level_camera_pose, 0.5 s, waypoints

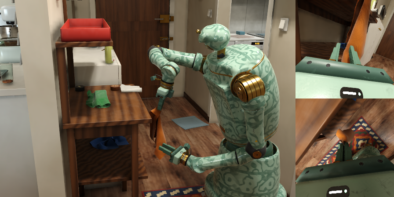R 66 556 1530, -23 97 11, 39 -1 92, 2. L 82 760 1481, -83 -22 52, 53 1 85, 28. Base. Camera 1324, 0 31 95, 100 0 0
R516639633477597511539499592002 L521690620417478552553501585028 B500500500

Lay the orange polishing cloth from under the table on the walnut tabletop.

L515689620441479578580500560025
